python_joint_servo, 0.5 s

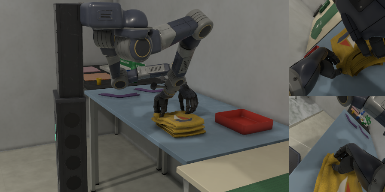R joints -18 100 -146 84 13 8 92, 338 159 67, 0 0 -100, -13 99 -1, 20, tips 15 30 125, 21 66 125, 4 64 126, -13 64 122, -28 65 109. L joints 52 41 -66 81 70 -80 -66, 487 181 65, 4 0 -100, -21 98 -1, 20, tips 15 -28 125, 21 -63 126, 5 -63 125, -12 -65 121, -28 -65 109. Torso joints 626. Base. Camera -248 -1291 564, 32 92 -25, 95 -32 2
right.servo_j([-0.315, 1.753, -2.546, 1.460, 0.222, 0.148, 1.603])
right.gripper.move(0.020)
right.move_thumb(0.015, 0.030, 0.125)
right.move_index(0.021, 0.066, 0.125)
right.move_middle(0.004, 0.064, 0.126)
right.move_ring(-0.013, 0.064, 0.122)
right.move_little(-0.028, 0.065, 0.109)
left.servo_j([0.910, 0.714, -1.145, 1.407, 1.220, -1.397, -1.160])
left.gripper.move(0.020)
left.move_thumb(0.015, -0.028, 0.125)
left.move_index(0.021, -0.063, 0.126)
left.move_middle(0.005, -0.063, 0.125)
left.move_ring(-0.012, -0.065, 0.121)
left.move_little(-0.028, -0.065, 0.109)
torso.move(0.626)
base.move(0.000, 0.000, 0.000)

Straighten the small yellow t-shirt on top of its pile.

right.servo_j([-0.295, 1.751, -2.541, 1.471, 0.216, 0.147, 1.590])
right.gripper.move(0.000)
right.move_thumb(0.015, 0.039, 0.124)
right.move_index(0.021, 0.057, 0.126)
right.move_middle(0.004, 0.053, 0.125)
right.move_ring(-0.013, 0.054, 0.122)
right.move_little(-0.028, 0.056, 0.109)
left.servo_j([0.896, 0.712, -1.145, 1.406, 1.214, -1.389, -1.149])
left.gripper.move(0.001)
left.move_thumb(0.015, -0.038, 0.124)
left.move_index(0.021, -0.050, 0.125)
left.move_middle(0.004, -0.054, 0.125)
left.move_ring(-0.012, -0.058, 0.121)
left.move_little(-0.028, -0.054, 0.109)
